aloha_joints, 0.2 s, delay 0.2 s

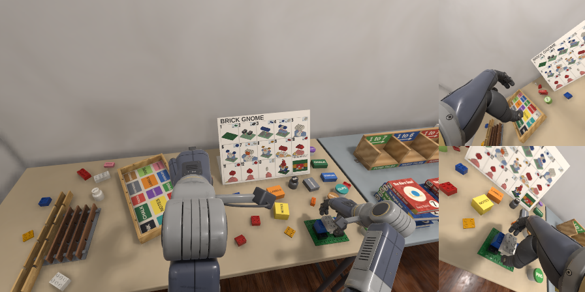R joints 37 16 12 85 25 -76 -50, 440 -451 86, 1 1 -100, 100 0 1, 58, tips 15 10 124, 24 83 125, 7 83 125, -10 41 58, -22 41 52. L joints -89 44 43 119 -61 -80 7, 436 -20 390, 43 0 -90, -90 -1 -43, 64, tips 15 -8 124, 24 -86 125, 6 -87 125, -10 -40 66, -22 -39 60. Torso joints 650. Base. Camera 116 -15 760, 75 -12 -65, -15 -99 0
[-1.554, 0.764, 0.756, 2.079, -1.060, -1.402, 0.119, 0.67, 0.015, -0.008, 0.124, 0.024, -0.086, 0.125, 0.006, -0.087, 0.125, -0.010, -0.040, 0.066, -0.022, -0.039, 0.060, 0.642, 0.279, 0.212, 1.492, 0.439, -1.332, -0.867, 0.61, 0.015, 0.010, 0.124, 0.024, 0.083, 0.125, 0.007, 0.083, 0.125, -0.010, 0.041, 0.058, -0.022, 0.041, 0.052, 0.650, 0.000, 0.000, 0.000]

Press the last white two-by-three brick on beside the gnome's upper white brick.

[-1.567, 0.597, 0.905, 2.192, -0.970, -1.417, 0.157, 0.67, 0.015, -0.007, 0.124, 0.024, -0.086, 0.125, 0.006, -0.087, 0.125, -0.010, -0.041, 0.066, -0.021, -0.039, 0.060, 0.638, 0.282, 0.222, 1.690, 0.482, -1.457, -0.793, 0.61, 0.015, 0.009, 0.124, 0.024, 0.083, 0.125, 0.007, 0.084, 0.125, -0.010, 0.041, 0.064, -0.022, 0.039, 0.058, 0.650, 0.000, 0.000, 0.000]
